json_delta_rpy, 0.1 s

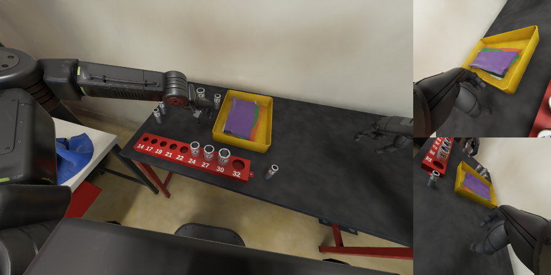R 419 -420 178, 10 -10 -99, 70 71 0, 25, tips 12 13 105, 13 66 105, 5 37 62, -8 34 56, -18 33 50. L 512 73 118, 1 1 -100, -81 58 -1, 41, tips 12 -13 104, 20 -66 105, 5 -66 105, -9 -34 55, -18 -33 50. Base. Head 8 52. Camera 127 9 503, 61 9 -79, 14 -99 0

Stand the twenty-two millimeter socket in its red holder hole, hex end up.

{"left": {"position": {"x": 13.2, "y": -2.1, "z": 0.2}, "rotation": {"roll": 0.1, "pitch": -0.1, "yaw": 1.4}}}
